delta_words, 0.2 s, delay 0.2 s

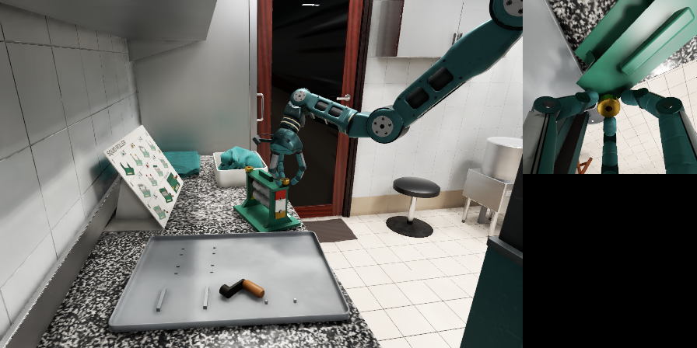R 75 349 943, 0 100 1, 72 -1 69, 35, tips 0 -26 152, 22 13 152, -22 13 152. Base. Camera 1358, 0 33 94, 100 -1 0

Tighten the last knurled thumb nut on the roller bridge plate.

R left 1 up 1 tipnear 1 ccw 33 open 2t500499500i500500500m500501500 B500500500
